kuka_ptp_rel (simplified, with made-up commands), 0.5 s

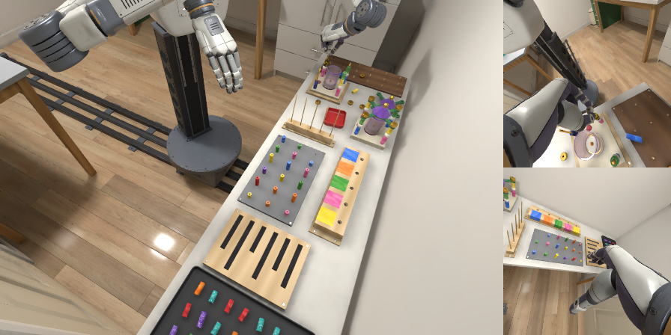R joints 91 46 -69 123 -114 97 -110, 504 -149 1088, 0 0 -100, 100 0 0, 96, tips 15 -12 123, 21 106 124, 4 106 125, -13 107 122, -28 104 102. L joints 98 58 -110 88 117 -110 -122, 429 384 938, -9 22 -97, 92 39 0, 4, tips 15 -34 124, 16 -60 125, 7 -45 63, -10 -42 56, -22 -42 51. Torso joints 672. Base. Camera 1014 -471 1517, -44 38 -81, 61 79 4

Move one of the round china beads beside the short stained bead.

L: PTP_REL {A1 -1.15, A2 -0.36, A3 -0.08, A4 -0.69, A5 -0.62, A6 0.88, A7 -0.64}
L: GRIP(0.0)
